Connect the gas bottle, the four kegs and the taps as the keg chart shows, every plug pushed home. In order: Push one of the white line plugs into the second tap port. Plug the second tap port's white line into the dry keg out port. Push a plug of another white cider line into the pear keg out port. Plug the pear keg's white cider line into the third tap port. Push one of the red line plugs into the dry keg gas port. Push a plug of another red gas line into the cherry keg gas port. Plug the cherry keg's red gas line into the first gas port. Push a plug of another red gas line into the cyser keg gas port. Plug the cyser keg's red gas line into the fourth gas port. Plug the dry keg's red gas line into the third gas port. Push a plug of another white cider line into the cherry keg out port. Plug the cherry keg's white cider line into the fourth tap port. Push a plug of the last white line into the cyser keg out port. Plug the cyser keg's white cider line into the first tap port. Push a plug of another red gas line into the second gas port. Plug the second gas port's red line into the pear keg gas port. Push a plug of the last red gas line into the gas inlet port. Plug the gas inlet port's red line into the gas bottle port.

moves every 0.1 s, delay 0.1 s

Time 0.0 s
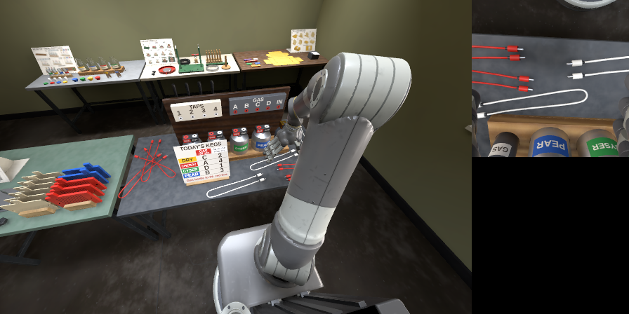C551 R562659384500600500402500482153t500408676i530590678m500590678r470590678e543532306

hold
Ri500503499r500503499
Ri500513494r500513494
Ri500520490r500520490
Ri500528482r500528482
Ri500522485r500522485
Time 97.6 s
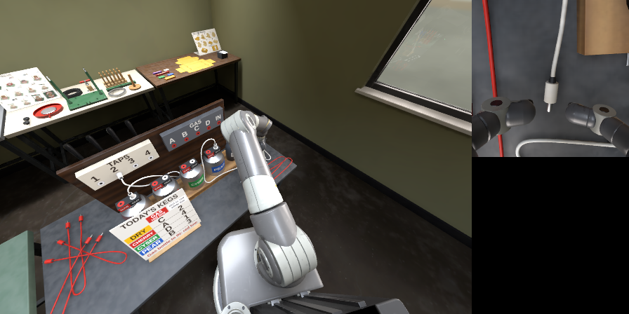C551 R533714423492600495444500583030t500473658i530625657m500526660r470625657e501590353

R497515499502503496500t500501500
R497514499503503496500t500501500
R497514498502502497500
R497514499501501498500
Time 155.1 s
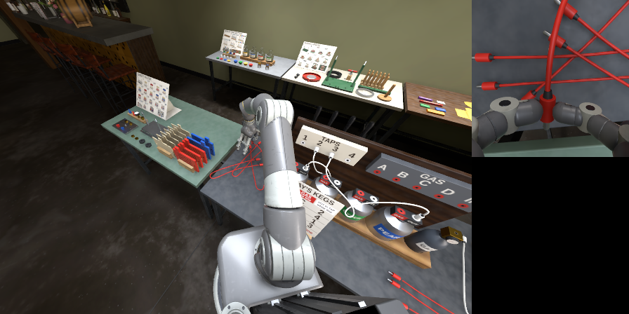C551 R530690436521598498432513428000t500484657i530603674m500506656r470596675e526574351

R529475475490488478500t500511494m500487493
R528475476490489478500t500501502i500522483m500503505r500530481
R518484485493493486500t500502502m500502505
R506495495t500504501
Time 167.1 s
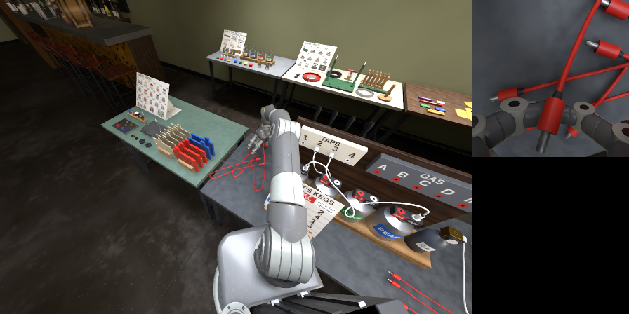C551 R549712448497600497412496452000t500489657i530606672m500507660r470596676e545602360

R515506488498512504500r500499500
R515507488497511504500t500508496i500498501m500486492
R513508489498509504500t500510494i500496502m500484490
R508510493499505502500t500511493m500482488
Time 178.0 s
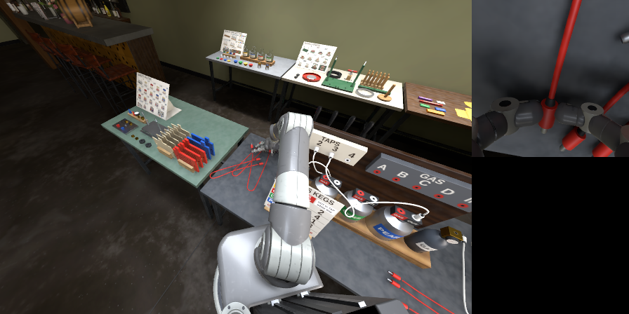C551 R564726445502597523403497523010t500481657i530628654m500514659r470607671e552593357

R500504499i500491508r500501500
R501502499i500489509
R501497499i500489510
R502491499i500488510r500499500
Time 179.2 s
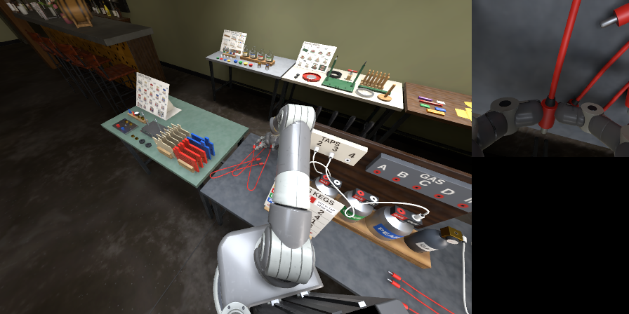C551 R564713445506597523403500524010t500481657i530604672m500514659r470603672e549583354

Ri500498501r500495502
R498494500499500500500
R495486499498499499500
R489479497494495495500i500498501r500498501
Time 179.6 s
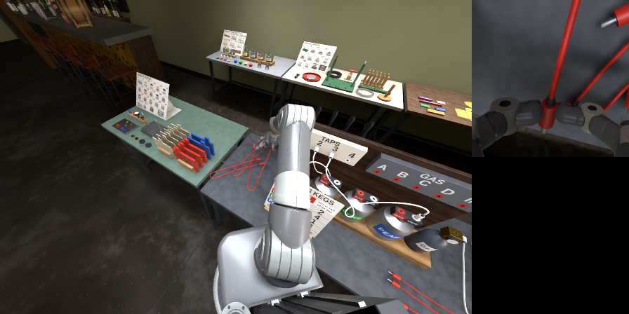C551 R563712444506597522403500524010t500481657i530602673m500514659r470596676e548582353

R482477493488491489500
R479478490484489485500
R480479486483488482500
R486479483484487481500
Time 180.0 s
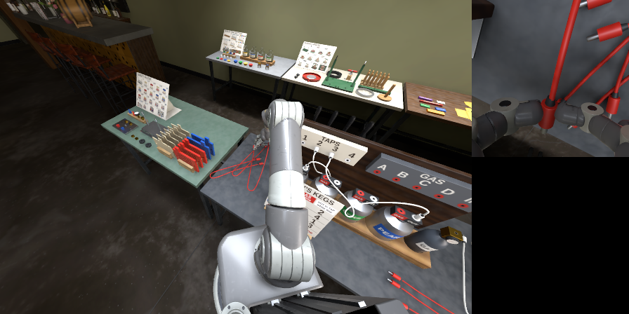C551 R556702440520598506402520508010t500481657i530601674m500514659r470595676e532580354

R492480481485486482500
R497480478484485483500
R502478476484485483500e468498495
R505476474483485484500e470495492
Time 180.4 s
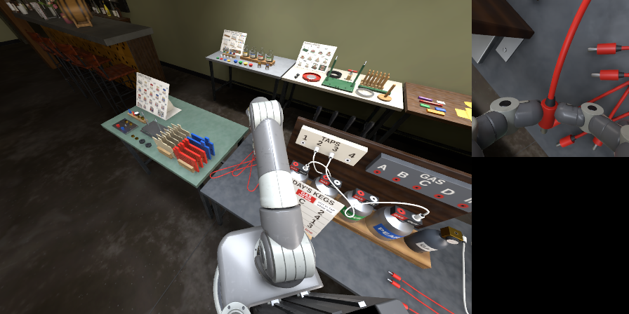C551 R554694433542591493410540483010t500481657i530600674m500514659r470594677e521579353

R507475473482485485500
R510475472482486485500
R512474471481486486500
R513473469480486487500
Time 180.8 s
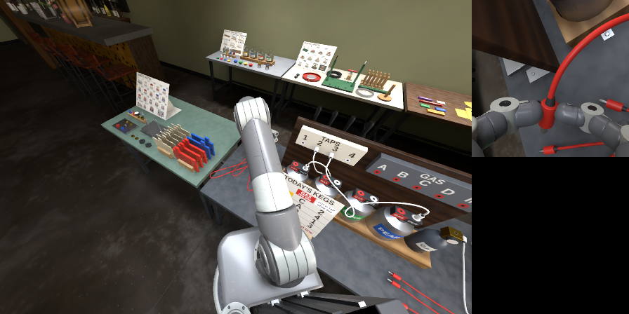C551 R557682421563576485428550452010t500481657i530600674m500514659r470594677e510575349

R514472469479486487500
R514472469479487488500
R514472469478487488500
R515472468478488489500
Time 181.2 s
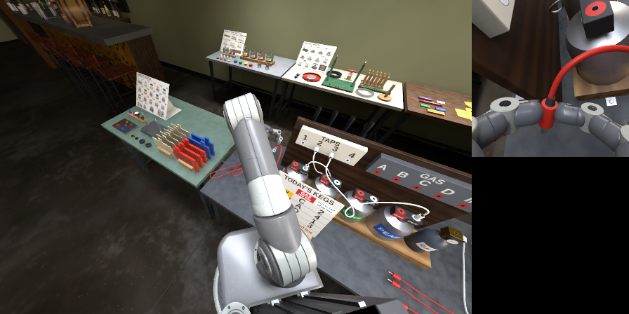C551 R563670407579559480450542425010t500481657i530600674m500514659r470594677e503569343

R514471468478488489500
R513471468478489489500
R511473469478490489500
R511477472480490489500i500499500
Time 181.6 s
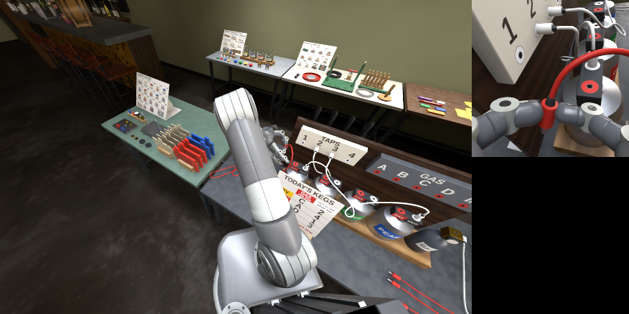C551 R569657394590539481471520407010t500481657i530600674m500514659r470594677e498562336

R511481473481491489500
R513489474483493490500t500515492i500499500
R516499477486495492500i500498501
R517509483491497495500
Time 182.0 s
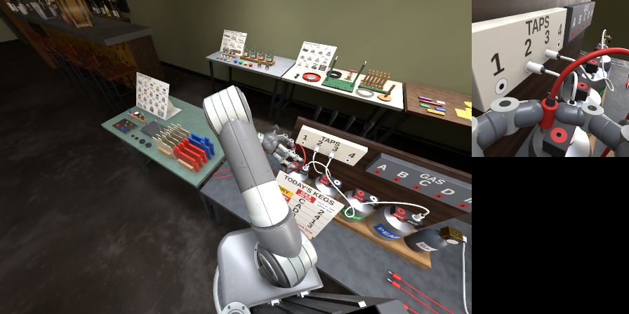C551 R574648382597521485486496401010t500481657i530598675m500514659r470594677e493558330

R516516490i500497501m500477487
R512516494499500499500
R508513497
R505508498
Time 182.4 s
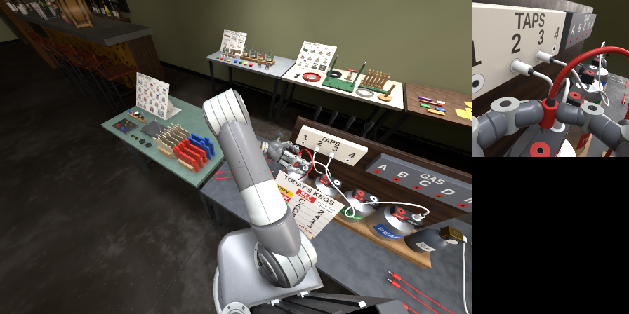C551 R581654376598515487488489401010t500481658i530594677m500514659r470594677e493562333

R502504500
R500501500
hold
hold
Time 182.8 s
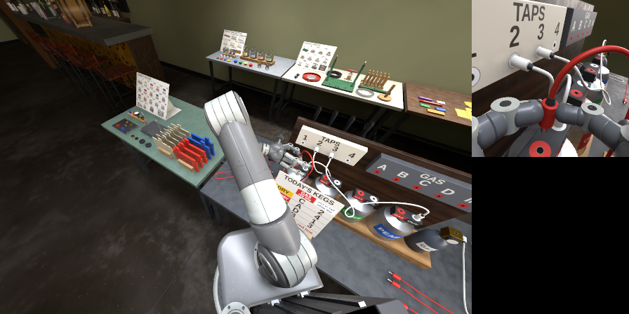C551 R582656376598515487488489401010t500481658i530593677m500514659r470594677e493563335

hold
hold
hold
hold
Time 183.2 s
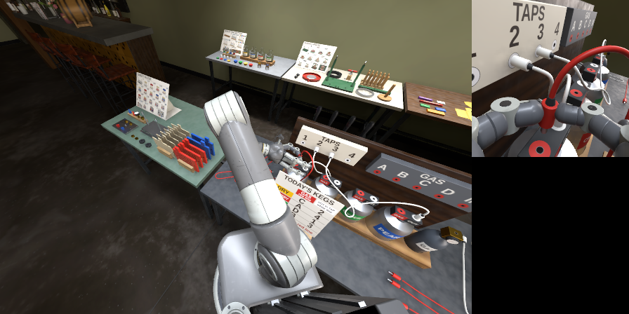C551 R582656376598515487488489401010t500481658i530594677m500514659r470594677e493563335

hold
hold
hold
hold
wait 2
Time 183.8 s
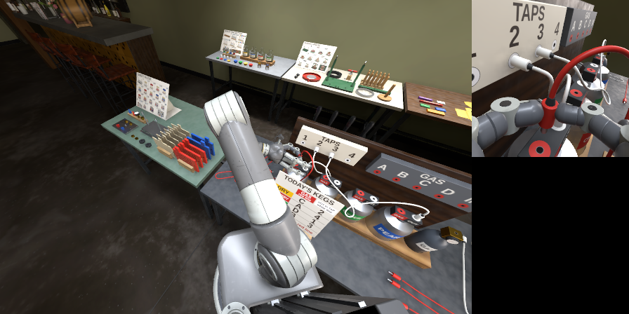C551 R582656376598515487488489401010t500481658i530594677m500514659r470594677e493563335

hold
hold
hold
hold
hold
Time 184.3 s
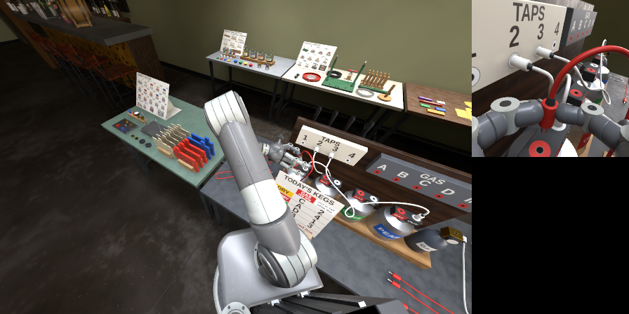C551 R582656376598515487488489401010t500481658i530594677m500514659r470594677e493563335

hold
hold
R500501500
R499506500499498501500
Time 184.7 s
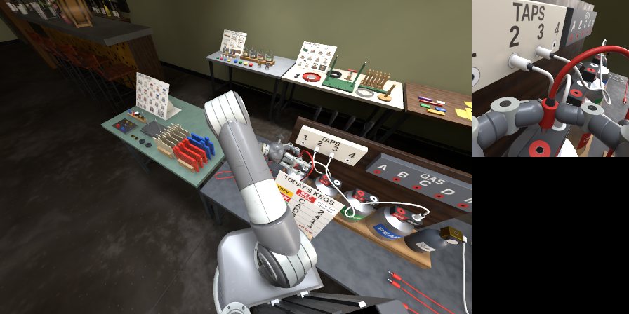C551 R582656376598515487488489401010t500481658i530594677m500514660r470594677e493563335

R499512500499497502500
R499515500499497501500
R499515501499498501500
R499511500499499501500
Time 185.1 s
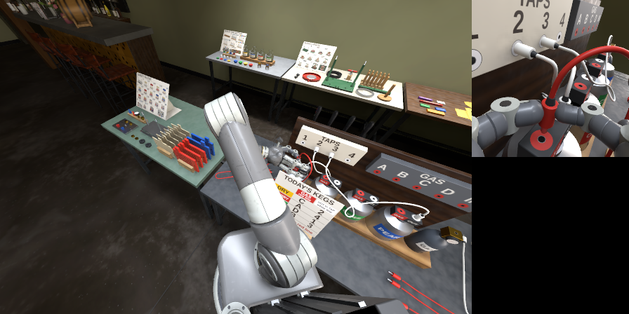C551 R582661376598516490492487401010t500481658i530594677m500514660r470594677e492565336

R500507500
R501505500
R500505500
R500505500
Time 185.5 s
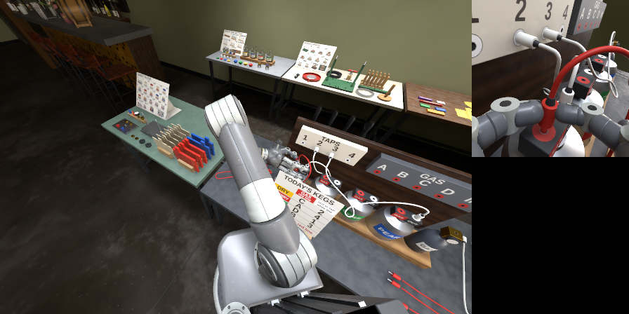C551 R582665376598517490493487401010t500481658i530594677m500514659r470594677e492568338

R500506500
R500506499
R500506499
hold
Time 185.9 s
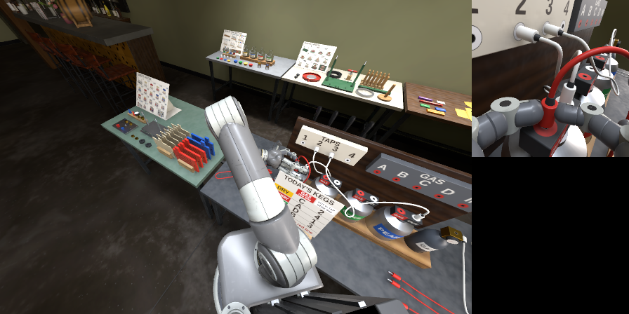C551 R582667376598517491493487401010t500481658i530594677m500514659r470594677e492569339

hold
hold
hold
R500504500
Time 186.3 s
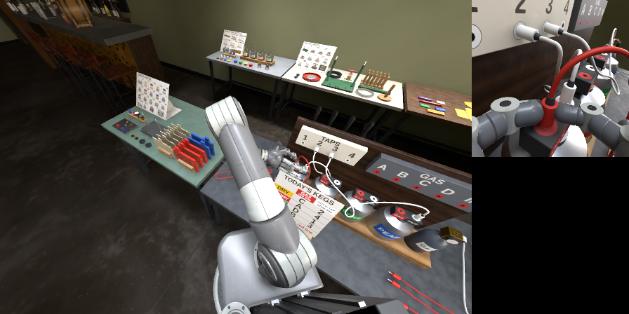C551 R582667376598517491493487401010t500481658i530594677m500514659r470594677e492569339

R500506500
R499508500
R500509500
R500507500
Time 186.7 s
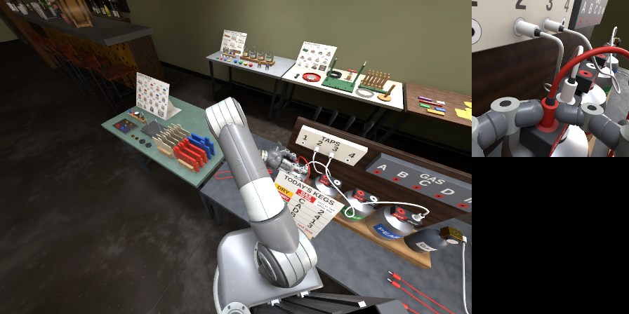C551 R582668377598517490493487401010t500481658i530594677m500514659r470594677e492570340

R500508500
R500508500
hold
R500504500
R500500500
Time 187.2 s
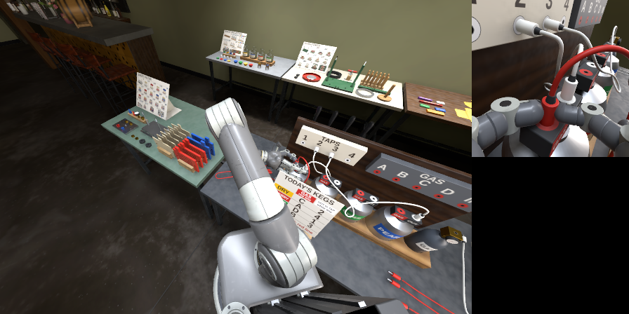C551 R582669377598517490493488401010t500481658i530594677m500514659r470594677e492571341

hold
R500500500
hold
hold
R500499500t500514492i500504498m500479488r500503498
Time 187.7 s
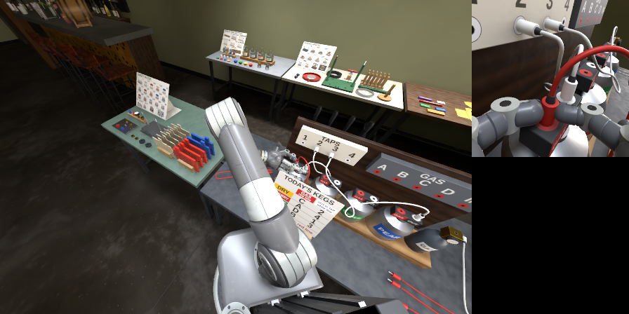C551 R581669376598517491493487401010t500481658i530594677m500514659r470594677e492571340

R500498500500500501500t500505496i500515492m500491494r500514492
R500498500t500496500i500522488m500506499r500522487
R500497500t500492501i500521487m500511500r500523486
R499497500t500491501i500519486m500512501r500518487
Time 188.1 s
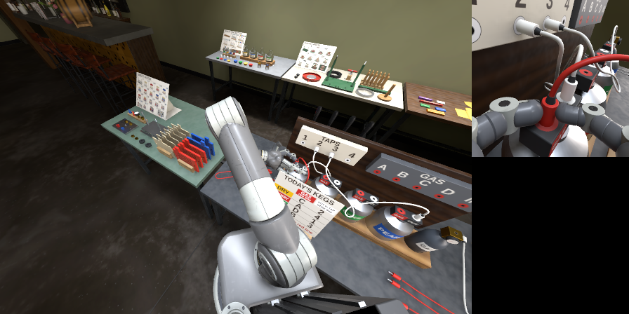C551 R581668376598518491493487401014t500479658i530610669m500516659r470610668e492570339

R500497500t500494500i500517485r500510492
R501497500t500498499i500517485m500503500r500504496
R501495502i500513488r500505496
R500489505i500502499m500499500
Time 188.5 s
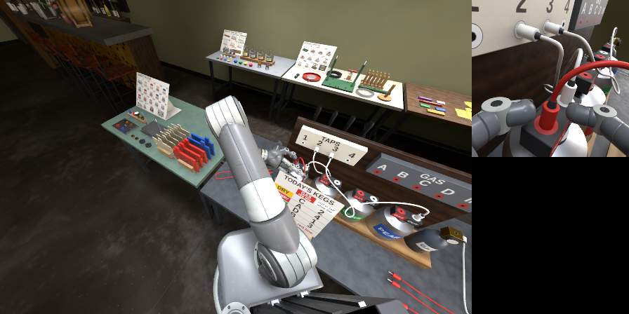C551 R581667377598518490493487401030t500473658i530629653m500526660r470621660e492569339

R500483506i500495505r500503497
R500481506i500493507
R501480507
R501479508
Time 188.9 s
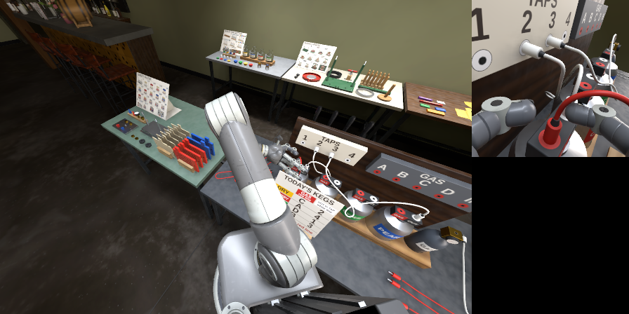C551 R581659379598518491493487401029t500473658i530626655m500525660r470625657e493565336

R501478508m500499500
R500474509
R500470510
R496468510
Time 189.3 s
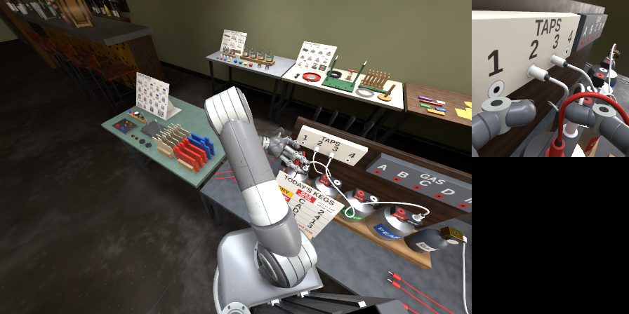C551 R582647383598518491493487401029t500473658i530625657m500526661r470625657e495558331

R488469509501499500500
R472476507506499502500m500498499
R457485504511499505500
R447491502517499507500m500500499
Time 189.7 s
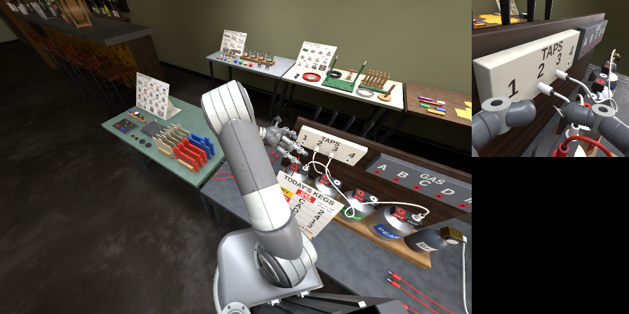C551 R570637387597523494495496400028t500473658i530625657m500524660r470625657e493550322

R443494501521499510500m500501500
R442495500522499511500m500501500
R443494500520500510500
R447492502514501508500
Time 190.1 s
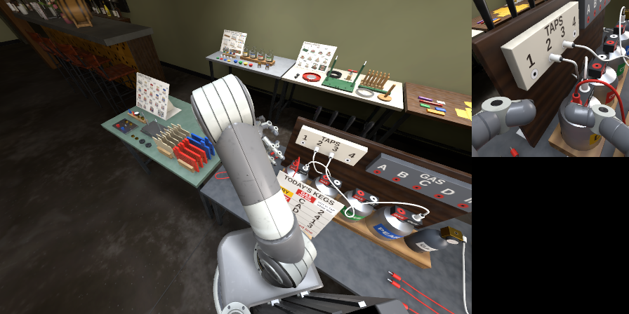C551 R548635388593536504495524403029t500473658i530625657m500525660r470625657e492544313

R453490504508501506500
R465490504
R477490503501500501500
R489494502
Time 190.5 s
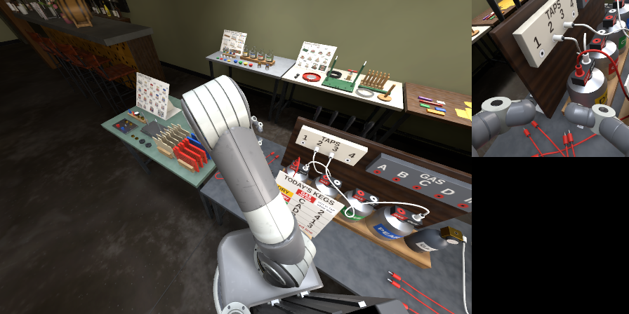C551 R529630389590542508492534406029t500473658i530625657m500525660r470625657e490543308

hold
hold
hold
hold
R503510503505503500500
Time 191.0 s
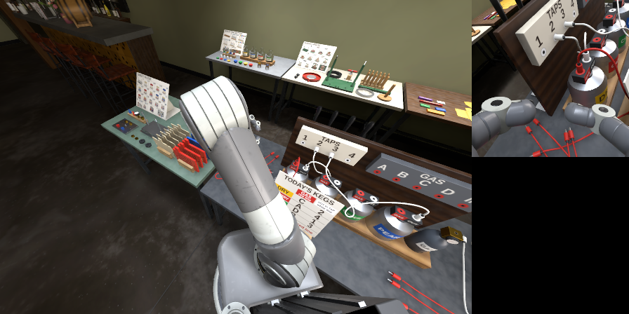C551 R528629390590542508492534406029t500473658i530625657m500525660r470625657e489543307

R506521508511506501500
R507531515517510504500
R506536519523514508500
R506535520526517510500
